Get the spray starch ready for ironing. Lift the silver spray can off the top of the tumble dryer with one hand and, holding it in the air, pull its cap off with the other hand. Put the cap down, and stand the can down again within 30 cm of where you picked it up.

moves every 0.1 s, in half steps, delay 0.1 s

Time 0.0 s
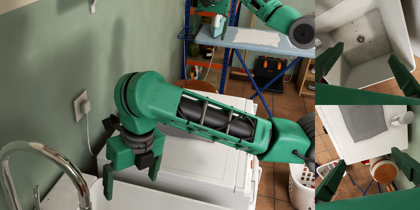C532 R550600544491599495405493531104e620573488 L488629375489599507582505556104e586593373

hold
R497504501499502502500 L501500513502500501500
R493512500495504504500 L503498533503498502500
R489524502490506508500 L506498561505498503500
R483532504486506510500e493522507 L509496586507498504500e507502500
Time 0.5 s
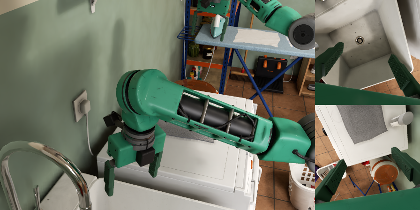C532 R549601544489599493406492532104e620574488 L488629379488599508582505557104e586593373

R479540503482510513500e494516506 L512494607510496506500e515508498
R473546504480512516500 L513492617511496509500
R472550503478514517500 L513492620511496509500
R471552505477514518500 L512492622512496508500
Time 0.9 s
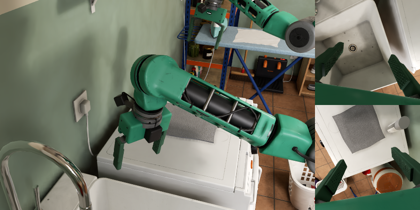C532 R545610545479596482409488540104e619577489 L491628401483598514580506559104e589595373

R471550505478514519500 L510492622512496508500
R472550503478512519500 L512492622512496508500
R472550503478512517500 L512492622512496508500
R471548505478514517500 L511492621513496509500
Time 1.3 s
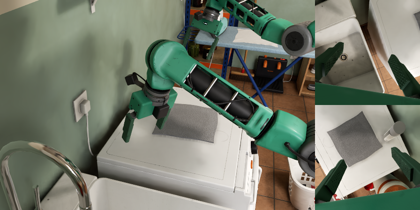C532 R538621546464588468416484552104e617581492 L493626428476595521578506563104e587597373

R470548507479514518500 L511492621512496508500
R472548506478514519500 L513492620512496508500
R472548506477514518500 L512492619512496508500
R472548506478514517500 L511492621512496508500
